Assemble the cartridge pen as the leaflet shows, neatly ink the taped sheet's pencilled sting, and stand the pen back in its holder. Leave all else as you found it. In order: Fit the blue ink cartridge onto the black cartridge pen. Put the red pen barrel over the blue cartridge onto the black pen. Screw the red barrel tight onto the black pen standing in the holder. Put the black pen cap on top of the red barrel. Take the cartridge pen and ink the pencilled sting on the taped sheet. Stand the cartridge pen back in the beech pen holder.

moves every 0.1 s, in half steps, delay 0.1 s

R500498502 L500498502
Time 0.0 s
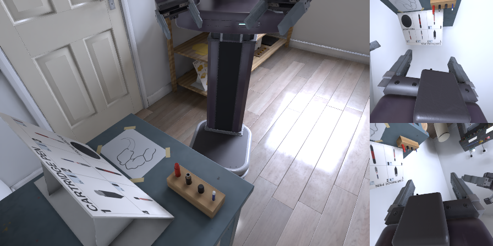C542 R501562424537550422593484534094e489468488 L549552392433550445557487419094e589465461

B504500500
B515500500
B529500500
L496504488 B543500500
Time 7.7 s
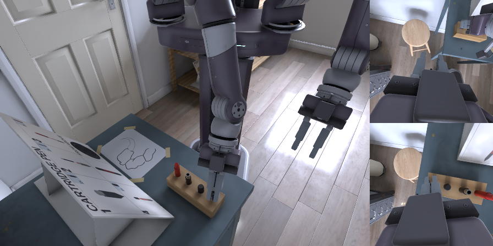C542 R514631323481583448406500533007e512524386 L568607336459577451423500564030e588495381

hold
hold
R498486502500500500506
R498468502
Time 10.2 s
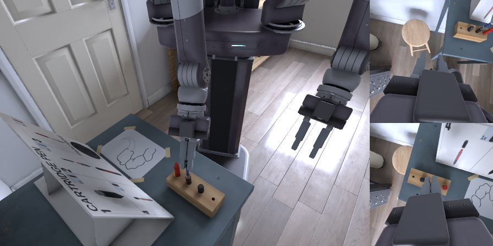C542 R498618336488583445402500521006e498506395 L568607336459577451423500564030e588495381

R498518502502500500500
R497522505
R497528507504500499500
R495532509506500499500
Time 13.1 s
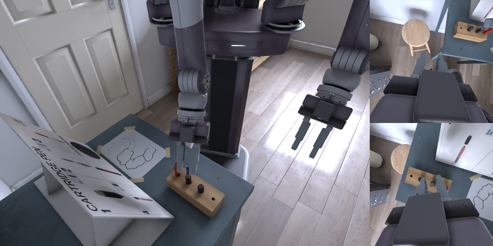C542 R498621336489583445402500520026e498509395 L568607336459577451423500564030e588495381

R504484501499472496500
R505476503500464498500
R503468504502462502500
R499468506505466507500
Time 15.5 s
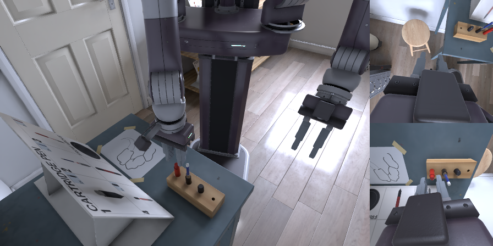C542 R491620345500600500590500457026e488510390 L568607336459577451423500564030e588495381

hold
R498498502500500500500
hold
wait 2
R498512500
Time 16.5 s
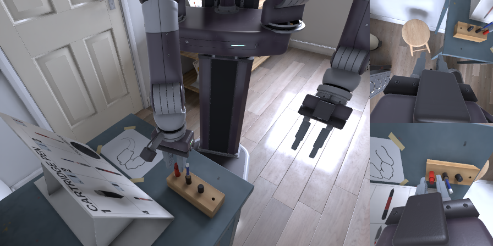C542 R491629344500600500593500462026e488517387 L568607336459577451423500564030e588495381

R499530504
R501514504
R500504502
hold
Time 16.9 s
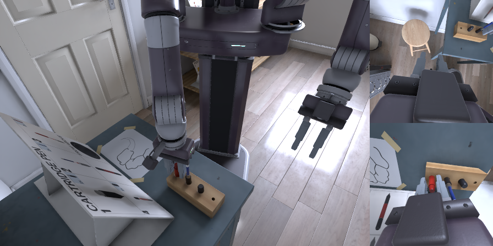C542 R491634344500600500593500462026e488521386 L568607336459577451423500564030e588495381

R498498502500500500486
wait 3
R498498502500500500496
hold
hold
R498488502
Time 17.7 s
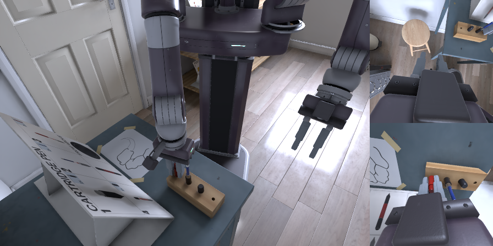C542 R491634344500600500593500462015e488521386 L568607336459577451423500564030e588495381

R498474502
R500458502
R500446502
R498430502
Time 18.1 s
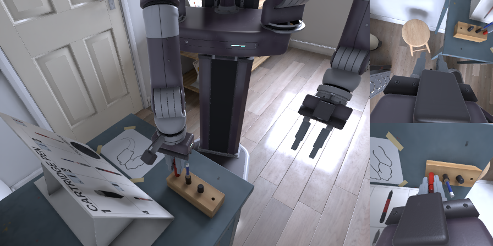C542 R491626344500600500593500462015e488514388 L568607336459577451423500564030e588495381

R498416502
R500410502
R502414502
R511436492
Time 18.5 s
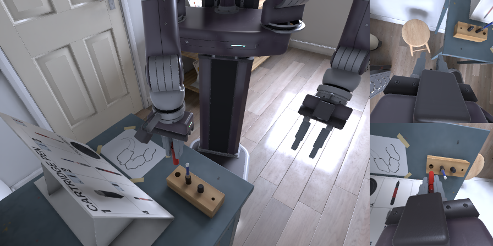C542 R491608344500600500593500462015e488501394 L568607336459577451423500564030e588495381

R523458480
R531482475
R532498473
R523508480
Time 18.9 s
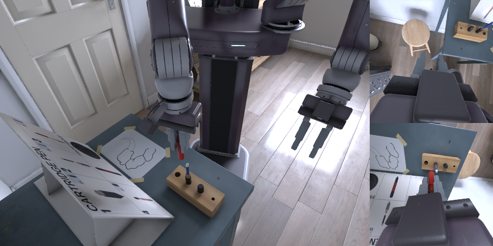C542 R498603338499600501593501462015e491502392 L568607336459577451423500564030e588495381

R509510493
R502506500
hold
hold
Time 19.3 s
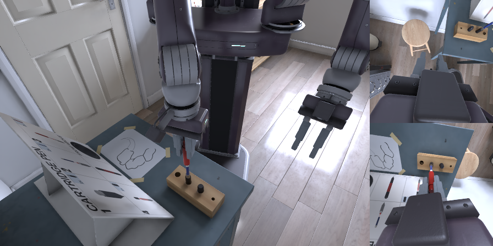C542 R499605338500600500593501462015e492503391 L568607336459577451423500564030e588495381

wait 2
R499506506
R499514508
R499526506
R498534502
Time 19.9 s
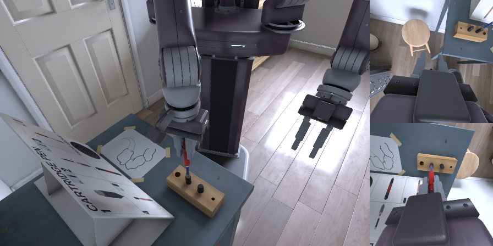C542 R499607338499600500593501462015e492505391 L568607336459577451423500564030e588495381

R498538502
R498538502
R500526502
R500512502
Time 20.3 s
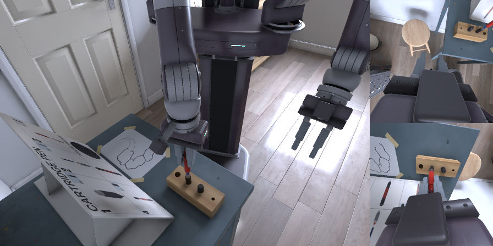C542 R499615338499600501593501462015e492510388 L568607336459577451423500564030e588495381

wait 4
R498498502
hold
hold
R498500502
hold
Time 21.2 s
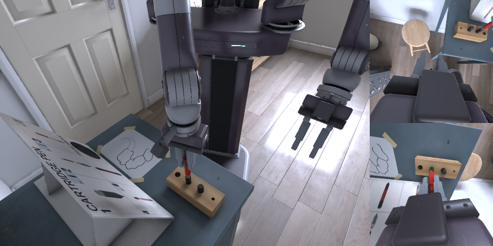C542 R499616338499600500593501462015e493511388 L568607336459577451423500564030e588495381

R498502502
R498504502
R498504502
R498504502
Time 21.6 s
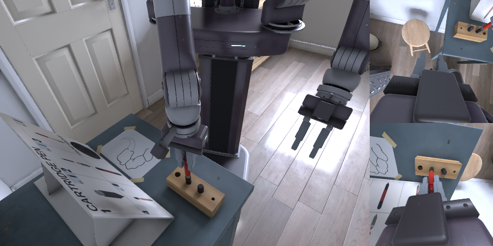C542 R499617338499600500593501462015e492512388 L568607336459577451423500564030e588495381

hold
hold
hold
R500500500 L489500506498500500500
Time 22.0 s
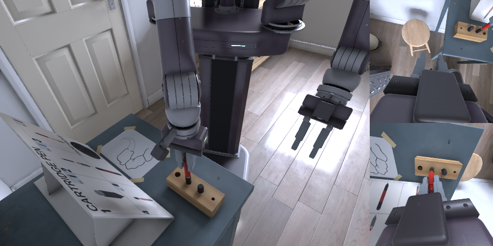C542 R499618338500600500593501462015e492512388 L568607336459577451423500564030e588495381

R500502498 L473502508496500503500
R500506498 L449506513495500505500
R498506500 L430508516491500507500
R498498502 L414512521487500510500
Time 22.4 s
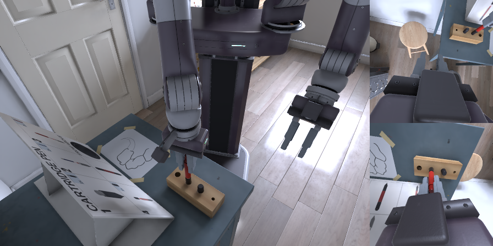C542 R499619338499600501593501462015e493513387 L559608338457573448423500564030e582498381

R498490502 L404514524487500510500
R498478502 L401514525487500510500
R498470502 L403512524486500512500
R500466502 L401514525486500512500
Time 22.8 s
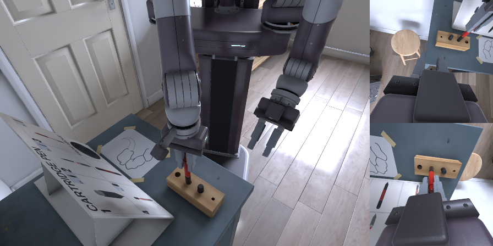C542 R499615338500600500593500462015e492511388 L535612343451563440423500563030e567506381

R500470502 L401514525486500512500
R499482504 L400514523487500510500
L404516518487500510500
R500498502 L412524507489502510500
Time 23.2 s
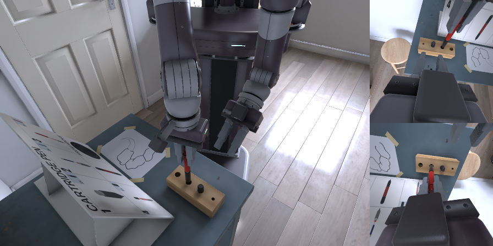C542 R499612338499600500593501462015e492508389 L517615347447555435422500563030e548515386

L426530493491502507500
L445530482
R500498502 L460526478498500502500
L477516483
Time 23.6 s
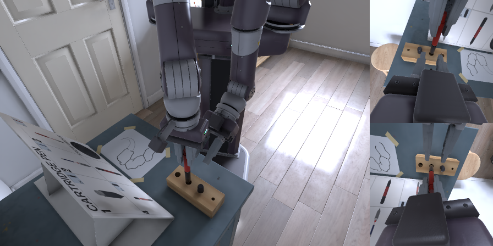C542 R499612338500600500593501462015e492508389 L504622343445550433423500563030e540524387

L489508492
hold
hold
hold
hold
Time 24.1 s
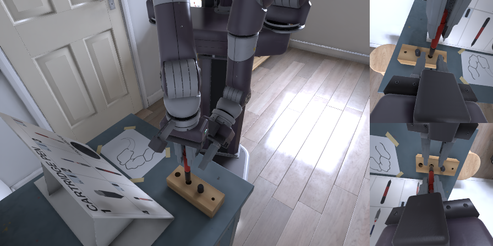C542 R499611338500600500593501462015e492508389 L503623342445550433423500564030e539526386

hold
hold
R502498502
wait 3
L493502493500500500496
L484508486
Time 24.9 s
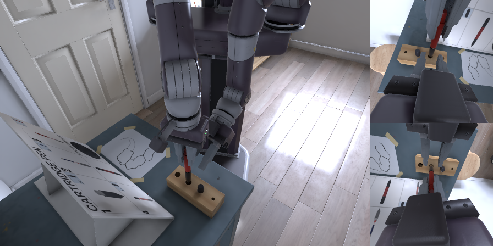C542 R499611338500600500593501462015e493508389 L502623341445550433423500564027e539526386

L479512479
L476510477
L481506479
L484504484
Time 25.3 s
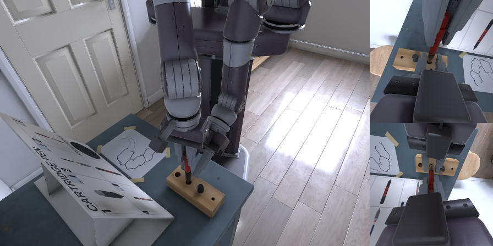C542 R499612338500600500593501462015e493508389 L497626336445550433423500564026e537529385

R500498502 L493502493
L498498498
hold
L500498502500502500484
hold
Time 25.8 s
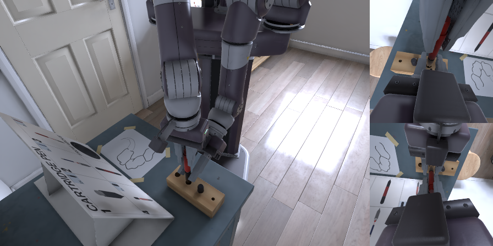C542 R499611338500600500593501462015e493508389 L496626335445550433423500564026e537530384

hold
L500498502500500500494
L500498502500500500494
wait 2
R500498502500536498500
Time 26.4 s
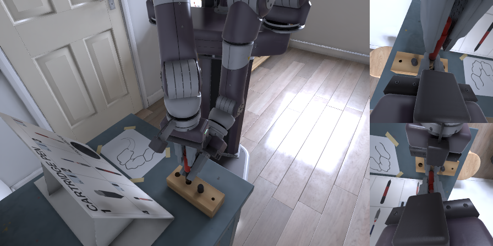C542 R499611338499600500593501462015e493508389 L496626335445550434423500564014e537530384

R500498502500576498500
R500498502498598500500
R502498502500608500500
R502498502500612498500
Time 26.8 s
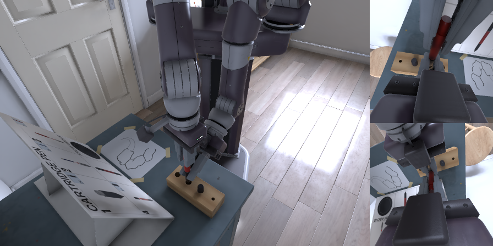C542 R499612338500600501541501409015e492508389 L497626335445551434423500564014e537530384

R502498502500614498500
R502498500498612498500
R502498500498612500500
R502498500500612498500
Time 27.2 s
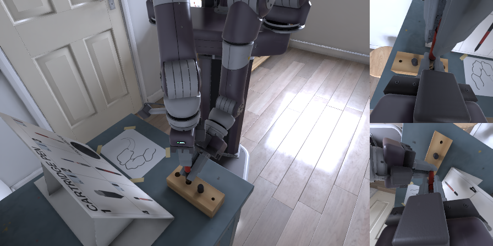C542 R499612338499600501460500408015e493508389 L497626335445550434423499564014e537530384

R502498500498612498500
R500498500498612498500
R502498500498614498500
R502498500498614500500
